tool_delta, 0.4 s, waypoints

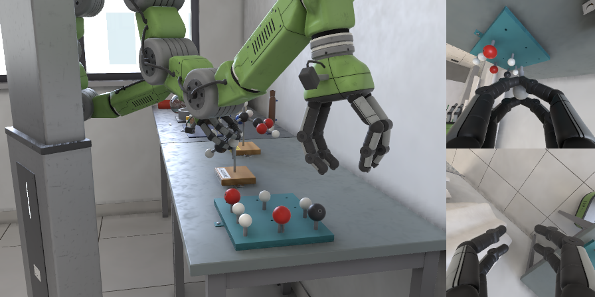R 179 178 601, 15 97 -19, -77 24 59, 46, tips 18 -31 147, 18 31 146, -18 30 146, -18 -30 146. L 25 286 1165, 63 60 -48, 54 11 84, 0, tips 20 3 144, 18 -7 145, -18 -4 144, -18 6 144. Base. Camera 444, 0 26 97, 100 0 0

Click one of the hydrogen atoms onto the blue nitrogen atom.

R500500500500500500500t500500500i500501500m500501500r500499500 L475629439505527473500t498471479i500542466m500540467r500460468 B500500500
